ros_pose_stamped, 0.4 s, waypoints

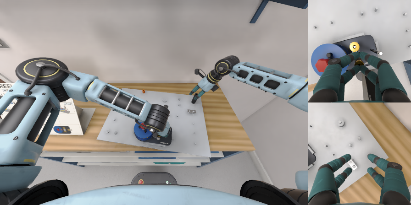R 551 -249 143, 20 21 -96, 71 -71 0, 37, tips 19 -27 131, 19 27 131, -19 27 131, -19 -27 131. L 341 -31 98, 24 -10 -97, -40 -92 0, 0, tips 19 6 130, 19 -7 130, -19 -5 129, -19 7 130. Base. Head 0 52. Camera 128 -1 589, 62 0 -78, 0 -100 0
right_pose: {position: {x: 0.5509, y: -0.2491, z: 0.1435}, orientation: {x: -0.914, y: -0.377, z: -0.136, w: 0.059}}
right_gripper: {position: 0.0373}
right_thumb: {thumb_x: 0.0187, thumb_y: -0.0266, thumb_z: 0.1308}
right_index: {index_x: 0.0186, index_y: 0.0269, index_z: 0.1308}
right_middle: {middle_x: -0.0186, middle_y: 0.0268, middle_z: 0.1308}
right_ring: {ring_x: -0.0186, ring_y: -0.0268, ring_z: 0.1311}
left_pose: {position: {x: 0.3408, y: -0.0315, z: 0.0984}, orientation: {x: 0.970, y: -0.203, z: 0.129, w: 0.025}}
left_gripper: {position: 0.0000}
left_thumb: {thumb_x: 0.0186, thumb_y: 0.0058, thumb_z: 0.1304}
left_index: {index_x: 0.0186, index_y: -0.0074, index_z: 0.1304}
left_middle: {middle_x: -0.0186, middle_y: -0.0051, middle_z: 0.1295}
left_ring: {ring_x: -0.0186, ring_y: 0.0074, ring_z: 0.1295}
base: {forward: 0.0000, left: 0.0000, turn_left: 0.000}
head: {pan: 0.001, tilt: 0.899}

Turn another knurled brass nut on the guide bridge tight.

right_pose: {position: {x: 0.5513, y: -0.2493, z: 0.1433}, orientation: {x: -0.915, y: -0.377, z: -0.135, w: 0.058}}
right_gripper: {position: 0.0374}
right_thumb: {thumb_x: 0.0187, thumb_y: -0.0267, thumb_z: 0.1308}
right_index: {index_x: 0.0186, index_y: 0.0270, index_z: 0.1308}
right_middle: {middle_x: -0.0186, middle_y: 0.0275, middle_z: 0.1316}
right_ring: {ring_x: -0.0186, ring_y: -0.0266, ring_z: 0.1311}
left_pose: {position: {x: 0.3297, y: -0.0394, z: 0.0945}, orientation: {x: 0.736, y: -0.663, z: 0.100, w: 0.087}}
left_thumb: {thumb_x: 0.0186, thumb_y: 0.0046, thumb_z: 0.1294}
left_index: {index_x: 0.0186, index_y: -0.0034, index_z: 0.1285}
left_middle: {middle_x: -0.0186, middle_y: -0.0025, middle_z: 0.1289}
left_ring: {ring_x: -0.0186, ring_y: 0.0061, ring_z: 0.1293}
base: {forward: 0.0000, left: 0.0001, turn_left: 0.000}
